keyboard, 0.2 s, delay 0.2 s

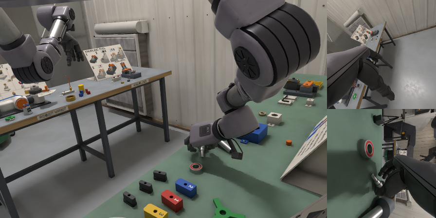R 96 430 724, 9 72 69, -99 -1 13, 34, tips 15 22 124, 23 71 125, 5 71 125, -11 40 66, -27 38 59. L -421 161 1115, 0 100 0, -10 0 -100, 96, tips 15 12 123, 26 -105 124, 5 -106 125, -16 -106 122, -40 -102 103. Base. Camera 455, -3 36 93, 100 8 0

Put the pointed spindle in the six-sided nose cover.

-
